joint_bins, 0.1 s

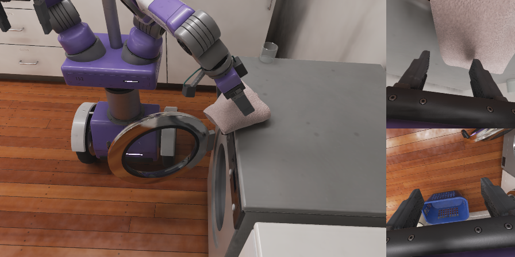R joints -31 17 -2 78 -17 95 28, 402 -88 1039, 0 0 -100, 0 100 0, 94. L joints -20 54 -77 54 4 76 73, 521 463 935, -12 56 -82, -97 -25 -3, 66. Torso joints 20. Camera 1048 329 1383, -68 2 -73, -2 100 5

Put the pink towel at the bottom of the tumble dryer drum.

128 128 128 128 128 128 128 255 136 132 130 118 130 135 130 179 128
